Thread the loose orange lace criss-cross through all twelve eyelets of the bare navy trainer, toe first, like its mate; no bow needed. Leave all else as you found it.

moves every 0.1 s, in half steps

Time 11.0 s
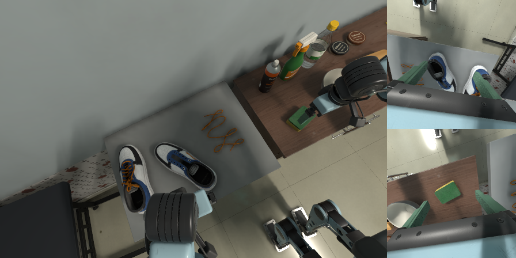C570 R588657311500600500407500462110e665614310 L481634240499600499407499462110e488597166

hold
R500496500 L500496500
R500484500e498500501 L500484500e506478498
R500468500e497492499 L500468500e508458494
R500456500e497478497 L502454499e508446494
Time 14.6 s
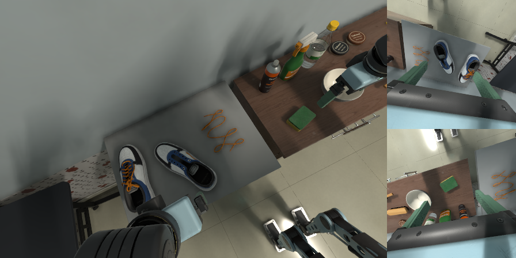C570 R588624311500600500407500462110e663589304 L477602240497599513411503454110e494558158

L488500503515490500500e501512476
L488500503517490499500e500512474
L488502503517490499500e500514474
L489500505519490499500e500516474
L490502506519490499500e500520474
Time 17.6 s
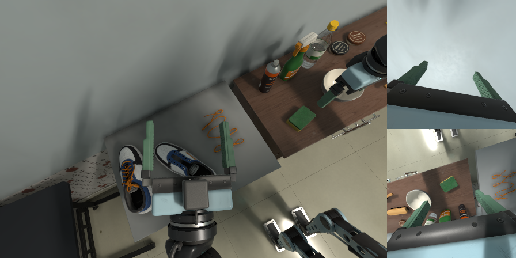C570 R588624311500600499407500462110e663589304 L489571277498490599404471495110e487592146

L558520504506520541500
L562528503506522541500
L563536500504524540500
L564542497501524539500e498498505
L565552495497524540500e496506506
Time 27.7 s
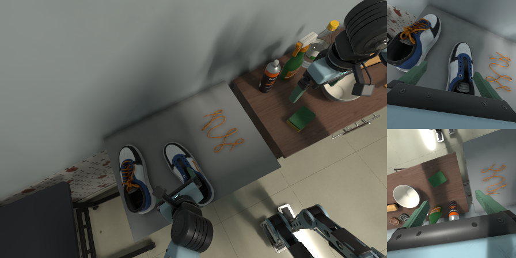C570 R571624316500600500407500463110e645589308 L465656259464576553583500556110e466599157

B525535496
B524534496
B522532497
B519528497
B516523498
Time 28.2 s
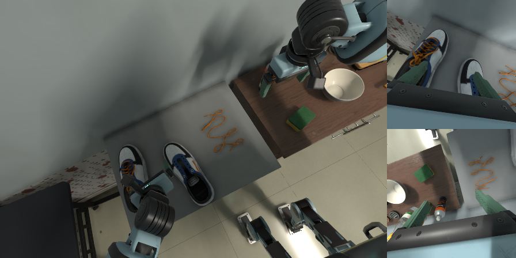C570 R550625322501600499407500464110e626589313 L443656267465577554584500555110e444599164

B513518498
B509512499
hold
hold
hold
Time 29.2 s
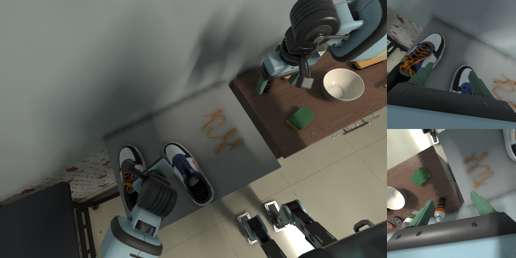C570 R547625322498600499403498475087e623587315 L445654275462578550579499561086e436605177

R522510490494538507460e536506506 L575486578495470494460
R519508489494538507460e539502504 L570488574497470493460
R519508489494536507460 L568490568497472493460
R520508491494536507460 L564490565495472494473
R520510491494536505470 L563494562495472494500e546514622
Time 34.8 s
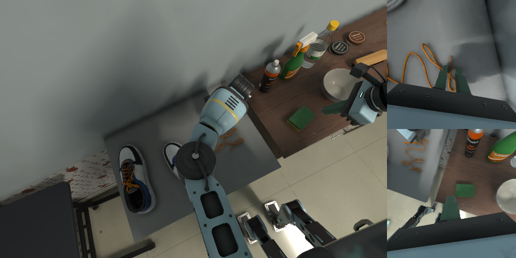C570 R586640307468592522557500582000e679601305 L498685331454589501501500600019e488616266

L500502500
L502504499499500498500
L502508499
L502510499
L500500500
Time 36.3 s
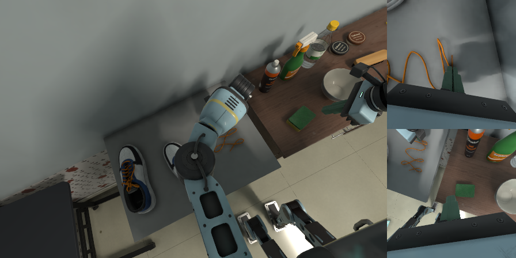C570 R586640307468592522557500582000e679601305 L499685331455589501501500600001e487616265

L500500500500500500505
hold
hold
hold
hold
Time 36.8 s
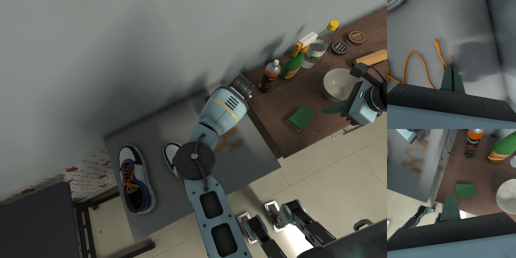C570 R586640307468592522557500582000e679601305 L499685331455589501501500600003e487616265

hold
hold
L520462500500500491500
L535426500501504482500
L530420498501518488500
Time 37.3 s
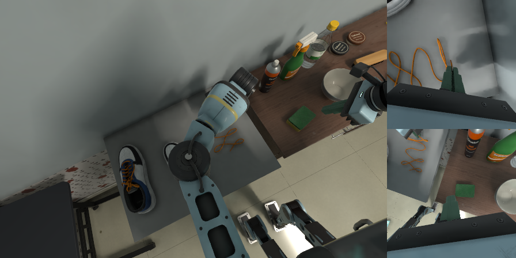C570 R586640307468592522557500582000e679601305 L503675331462592502504499600003e485612265

L515442493501530497500
L506454495501536502500
L503456497501538502500
L505460496502538504500
L505464496503538503500
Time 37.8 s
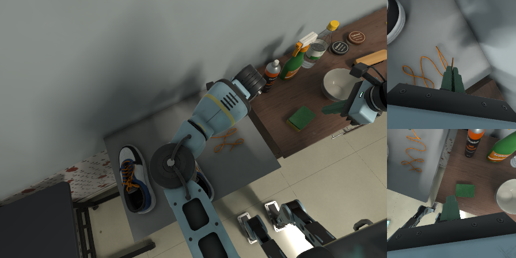C570 R586640307468592522557500582000e679601305 L505663329463591516537499593003e477604262

L503468497503538503500
L504472498501538502500
L505476498501538502500
L505480496502536504500
L506484495502536504500
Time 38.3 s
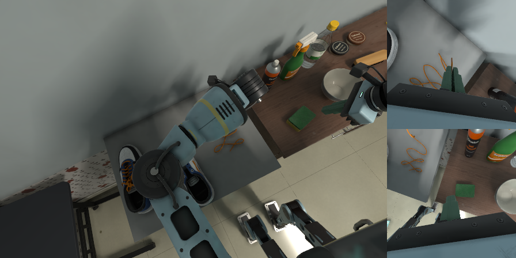C570 R586640307468592522557500582000e679601305 L506657328468590529567499574003e470599258

L506488495501538502500
L509492496503538501500e477488482
L509494496503538501500
L511496495503538501500
L512498492502538499500
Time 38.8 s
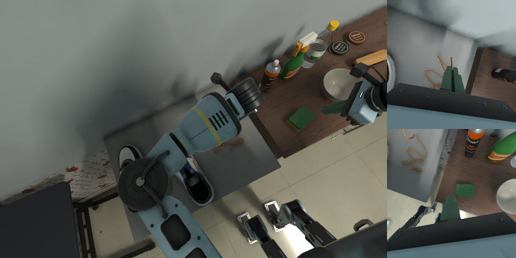C570 R586640307468592522557500582000e679601305 L509655327478590539587500549003e465597254

L514498492502536499500
L516498493502536499500
L519498494502538499500
L519498494503538501500
L516498493503538501500e485496487
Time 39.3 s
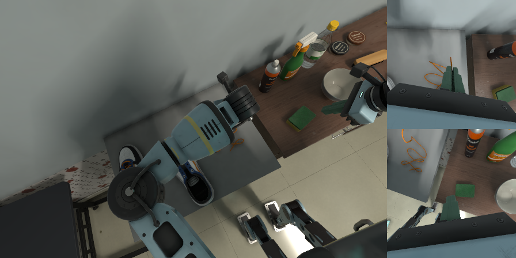C570 R586640307468592522557500582000e679601305 L514654325494589545599500513003e460598250

L518500492502538499500e485496485
L518498492502538499500e487498486
L518496492502538499500
L518500492502538499500
L517500490504536498500
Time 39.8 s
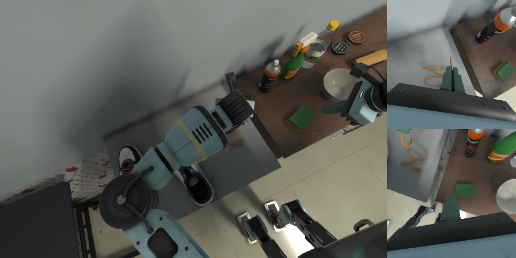C570 R586640307468592522557500582000e679601305 L518654323509589546598499481003e457598246

L516498491504536498500
L516498491504538498500
L516498493504538498500
L516498491503538497500
L516498491503538497500
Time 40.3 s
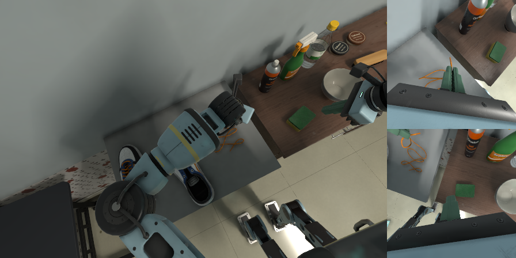C570 R586640307468592522557500582000e679601305 L523654321526587542586499449003e454599243

L516498491504538498500e497500497
L516498491504536498500
L515498489502536499500
L515496489502538499500
L515500489503538497500
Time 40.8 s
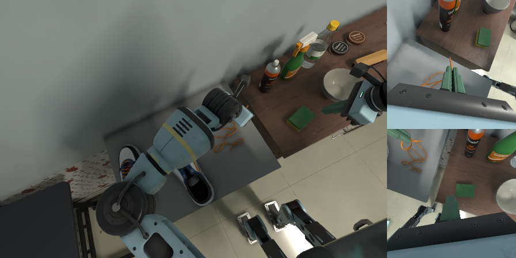C570 R586640307468592522557500582000e679601305 L527654318540586532563499422003e454601243

L516500491503538497500
L513500490504536498500
L510498493502522499500
L504498498500508500500
L500500500
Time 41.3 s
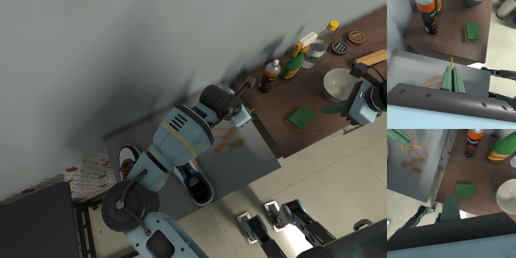C570 R586640307468592522557500582000e679601305 L530653316548585522542499409003e455604244

hold
hold
L500500500
hold
hold
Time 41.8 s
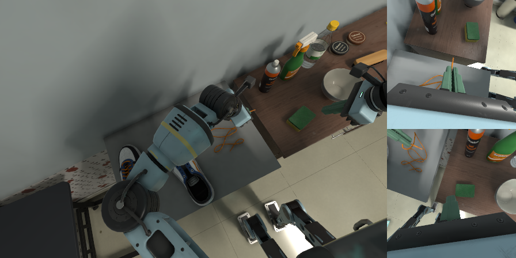C570 R586640307468592522557500582000e679601305 L529653316548585522543499410003e455604244

hold
hold
hold
hold
B500501501
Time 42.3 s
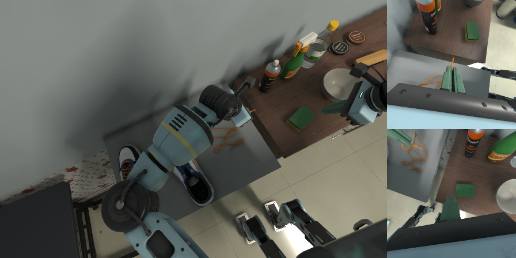C570 R586640307468592522557500582000e679601305 L529653316548585522543499410003e455604244

B501505504
B501511508
B501517513
B502522517
B503526520
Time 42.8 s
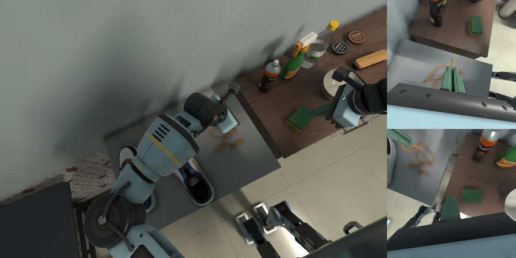C570 R573640305467592521553500585000e669601307 L517653312547585524547500412003e447604238

B503530522
B503533525
B503535527
B503536528
B502537528
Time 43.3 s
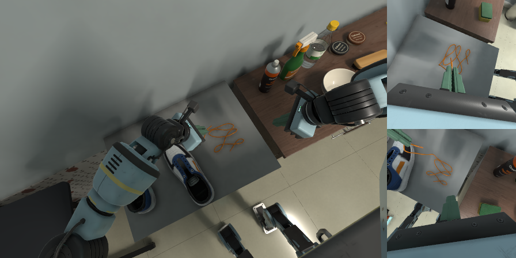C570 R548640300465592518546500589000e641601309 L491653301545585528554499416003e427604220

B502537528
B503535526
B503532524
B503528522
B502524519
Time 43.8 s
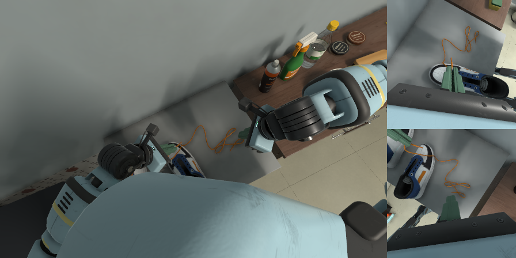C570 R521640291464592514537500593000e613601309 L465653287542585532562499421003e408604199

B502520516
B501515512
B501510507
hold
hold
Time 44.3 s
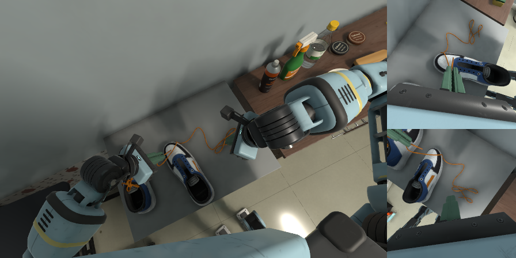C570 R511640286463592513533500594000e602601308 L455653280541585534565499424003e401604191

hold
hold
hold
E496502
E478509
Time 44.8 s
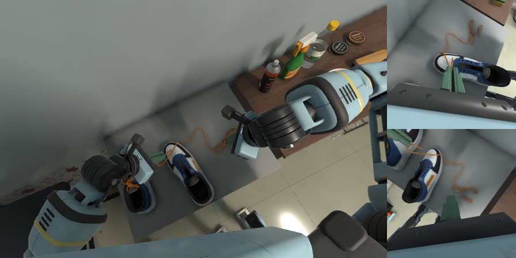C570 R512640286463592513533500594000e603601308 L455653280541585534565499424003e402604191

E448522
E413536
E384548
E366555
E364556
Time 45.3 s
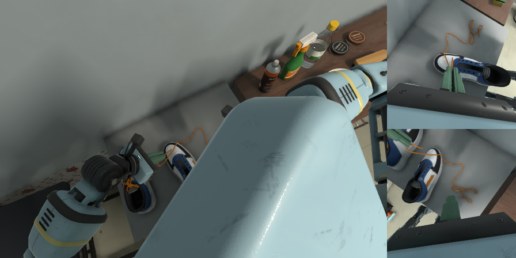C570 R512640286463592513533500594000e603601308 L455653280541585534565499424003e402604191

E378551
E406539
E443524
hold
hold
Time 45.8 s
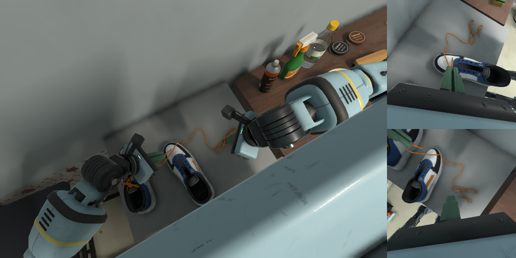C570 R512640286463592513533500594000e603601308 L455653280541585534565499424003e402604191

hold
hold
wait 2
R456508484504508509500 L495508479500506500500
R415516468509514518500 L488514462502510501500
R400520450511516522500 L488512471
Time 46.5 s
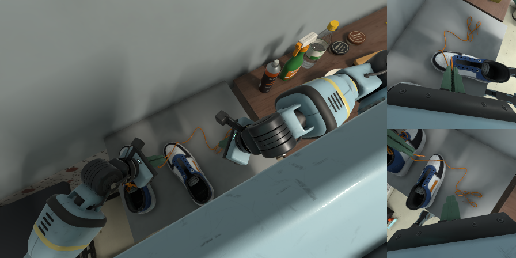C570 R506641284460590516537500593000e593603310 L455654278541585533562500422003e400605188

R407516445511518522500e376524506 L494502490
R419516438511518522500e375526498
R428518434513516523500e376530488
R442520430513516523500
R455514434511516522500 L500498500
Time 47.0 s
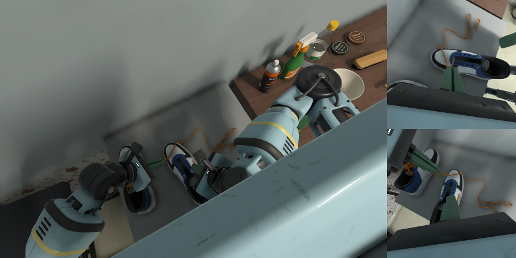C570 R482646267446576535553499585000e560611308 L454655275542585533561500421003e400605187

R475508458506510514500
R492502485
hold
hold
hold
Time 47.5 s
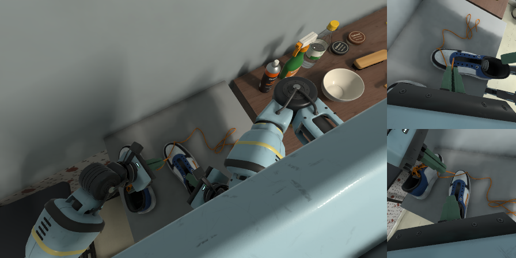C570 R479647261443572539557500582000e551614305 L454655275542585533561500421003e400605187

hold
L498500499
R498500499 L496500498
hold
hold
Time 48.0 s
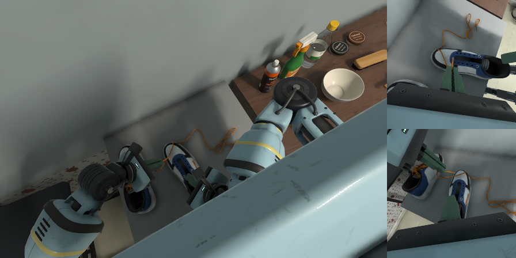C570 R479647261443572539556500583000e551614305 L453655275542585533561500421003e399605186

hold
hold
hold
hold
R503528499 L499512502491510495500
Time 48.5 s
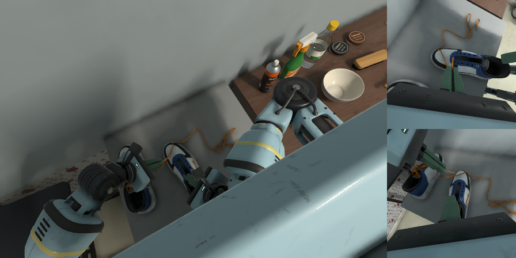C570 R479647261443572539556500583000e551614305 L453655275542585533561500421003e399605186

R506554496500502500500e506528496 L498522504485518490500
R508568497e509534496 L497528505481520488500
R505560498 L497526505481520488500
R505538498 L498524504482520486500
R503514499 L497524501484518487500
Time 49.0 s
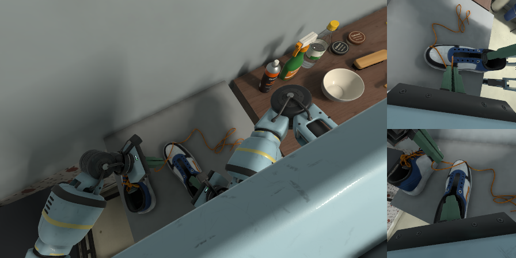C570 R480661261443572540557500582000e553622304 L452662276555583510546481413003e404610195

L497514501490510493500
L499506502496504498500
L500500500
hold
hold
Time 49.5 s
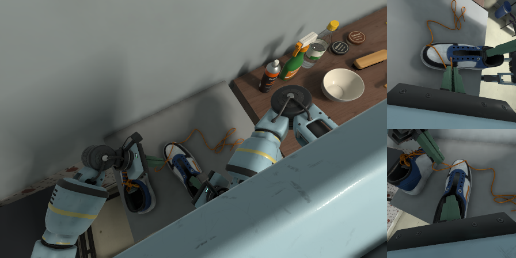C570 R480661260443572540557500582000e553622304 L452663276558582504540476412003e406612198

hold
hold
hold
hold
hold
